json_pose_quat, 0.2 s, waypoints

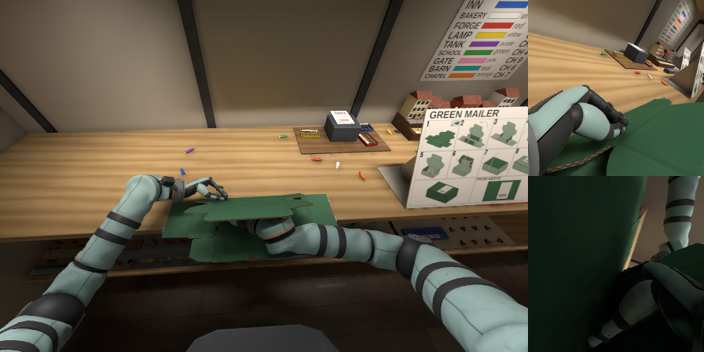R 479 49 861, 84 3 -55, 0 100 5, 81, tips 12 -11 103, 18 90 104, 3 90 105. L 495 95 906, -39 -84 -39, -92 35 17, 0, tips 10 -36 103, 19 -40 105, 3 -43 106. Base. Head -3 39. Camera 145 -5 1361, 69 -4 -73, -5 -100 1
{"right": {"position": [0.479, 0.049, 0.861], "rotation": [0.476, 0.012, 0.879, 0.022], "gripper": 0.081, "thumb": [0.012, -0.011, 0.103], "index": [0.018, 0.090, 0.104], "middle": [0.003, 0.090, 0.105]}, "left": {"position": [0.495, 0.095, 0.906], "rotation": [0.491, 0.510, -0.659, 0.255], "gripper": 0.000, "thumb": [0.010, -0.036, 0.103], "index": [0.019, -0.040, 0.105], "middle": [0.003, -0.043, 0.106]}, "base": [0.000, 0.000, 0.000], "head": [-0.052, 0.679]}

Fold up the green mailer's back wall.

{"right": {"position": [0.479, 0.048, 0.851], "rotation": [0.469, 0.012, 0.883, 0.018], "gripper": 0.073, "thumb": [0.032, -0.007, 0.104], "index": [0.028, 0.083, 0.106], "middle": [0.004, 0.090, 0.105]}, "left": {"position": [0.518, 0.097, 0.912], "rotation": [0.496, 0.506, -0.661, 0.248], "thumb": [0.012, -0.037, 0.103], "index": [0.019, -0.038, 0.104], "middle": [0.003, -0.038, 0.105]}}
